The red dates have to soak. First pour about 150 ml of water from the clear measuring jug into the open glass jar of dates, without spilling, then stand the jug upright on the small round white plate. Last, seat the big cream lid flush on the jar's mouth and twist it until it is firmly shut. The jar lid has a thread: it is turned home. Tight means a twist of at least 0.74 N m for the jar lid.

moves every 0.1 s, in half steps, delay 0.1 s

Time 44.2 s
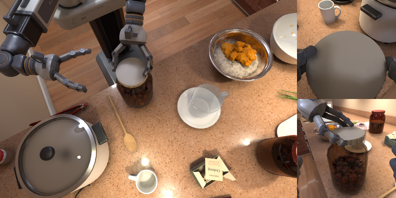C571 R439624322599517502502500400126t500425646i512574647m488574647e383613346 L479629324489562422402505517102t500563645i512449647m488438645e482596396

L500510503m500506501
L500508500
L499508501t500495501m500507501
L500508503
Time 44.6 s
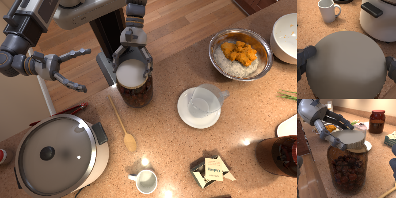C571 R439624322599517502502500400126t500425646i512574647m488574647e383613346 L479632324489561422402505517103t500564645i512448647m488438645e482598396

L500508503t500494501i500501500
Lm500508502
hold
hold
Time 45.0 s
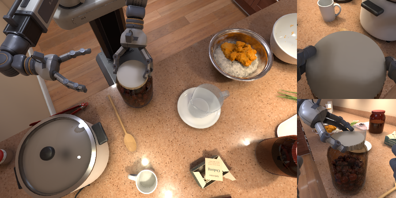C571 R439624322599517502502500400126t500425646i512574647m488574647e383613346 L479633324490561422402506517103t500563645i512448647m488437645e482600396

hold
hold
hold
L501498501
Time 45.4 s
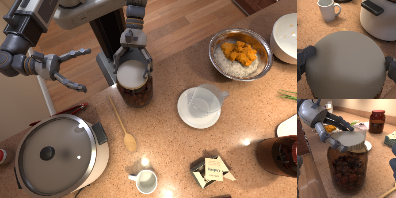C571 R439624322599517502502500400126t500425646i512574647m488574647e383613346 L479633324490561422402506517103t500563645i512448647m488437646e482600396

hold
Rt500499499i500502499m500502499 Lt500494501i500502500m500510501
Rt500492496i500508496m500508496
Rt500482489i500518490m500518490 Lt500493501
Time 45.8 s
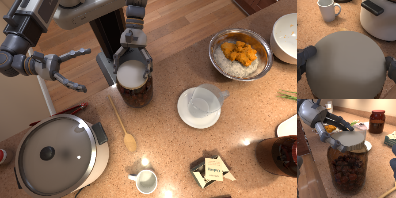C571 R439624322599517502502500400126t500425645i512575646m488575646e383613346 L479633324490561422402506517102t500563645i512449647m488438646e482600396

Rt500477483i500524485m500524485 Li500501500
Rt500480483i500521485m500521485
Rt500488489
hold
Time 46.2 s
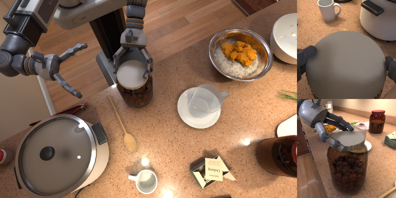C571 R439624322599517502502500400126t500401628i512598632m488598632e383613346 L479633324490561422402506517102t500563645i512449647m488438645e482600396

Ri500503498m500503498
hold
R504506501t500507506i500494504m500494504 L499498501t500496501m500505501
R514522503500500494500t500510509i500493504m500493504 Lt500499500i500501500m500501500
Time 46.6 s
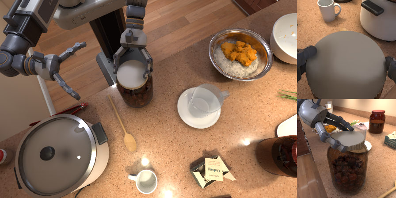C571 R439624322599517502502500400126t500398626i512602629m488602629e383613346 L479633324490561422402506517102t500563645i512449647m488438645e482600396

R525542503500500492500t500505504i500495503m500495503 Lt500502500i500498500m500499500
R535562504500500489500t500505504i500495502m500495502 Lt500503500i500497500m500498500
R545574502500500486500i500498501m500498501 Lt500504500i500495500m500497500
R557576502500500486500t500511507i500493505m500493505 Lt500506500i500488500m500494501
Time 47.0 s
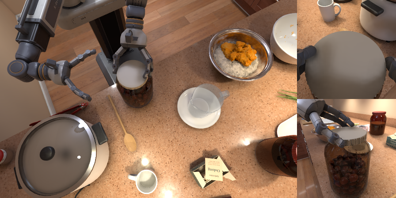C571 R445635323599510502502500400126t500406633i512594634m488594634e386622346 L479633324490561422402506517107t500565645i512448647m488435645e482600396

R569564504500500492500t500502501i500497502m500497502 L501498501506500500500t500510500i500475499m500489500
R583546504500500494500t500509505i500490505m500490505 L501496501514500500500t500506501i500479499m500492501
R589528504t500496497i500501499m500501499 L500496500524498501500t500505500i500489499
R583518504t500496498 L499496499537498503500i500499500m500500501
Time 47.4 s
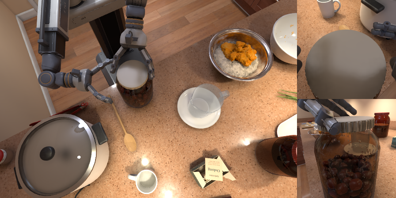C571 R460647323600503502502500400126t500414637i512587638m488587638e397637346 L479633324490566426402504518126t500575645i512424646m488424645e482598394

R569510504 L499496496548500500500t500501500i500502500
R550506504i500502499m500502499 L497494494558500495500
R528504503 L499494493564498490500m500501500
R511500503 L499494496564500490500
